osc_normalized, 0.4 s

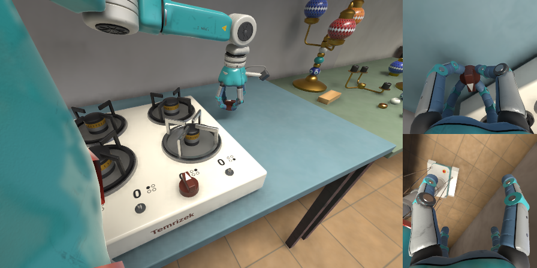R 304 -368 347, 1 1 -100, -49 -87 -1, 126, tips 0 -73 123, 72 0 123, 0 72 123, -72 0 123. L 521 412 63, 0 0 -100, -18 -98 0, 27, tips 0 20 121, 20 0 120, 0 -20 121, -20 0 120. Base. Head 52 38. Camera 130 68 339, 49 62 -61, 78 -62 0

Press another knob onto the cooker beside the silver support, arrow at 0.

[0.000, 0.000, 0.000, 0.000, 0.000, 0.000, -1.00, 0.000, 0.000, 0.000, 0.000, 0.000, 0.000, 0.000, 0.000, 0.000, 0.000, 0.000, 0.000, -0.267, -0.264, 0.404, -0.009, -0.002, -0.432, 0.81, 0.000, 0.000, 0.000, 0.000, 0.000, 0.000, 0.000, 0.000, 0.000, 0.000, 0.000, 0.000, 0.000, 0.000, 0.000, 0.000, 0.000]
